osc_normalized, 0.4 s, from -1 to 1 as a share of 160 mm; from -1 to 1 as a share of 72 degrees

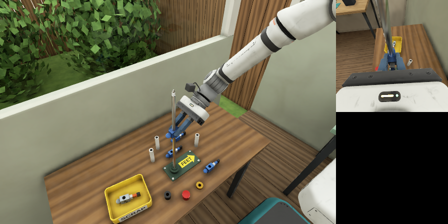R 527 415 272, -7 82 -58, 100 8 0, 20. Camera 174 643 751, 64 -37 -68, -52 -85 -3

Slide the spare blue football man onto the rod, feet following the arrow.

[0.003, 0.002, -0.699, 0.000, 0.000, 0.000, 1.00]
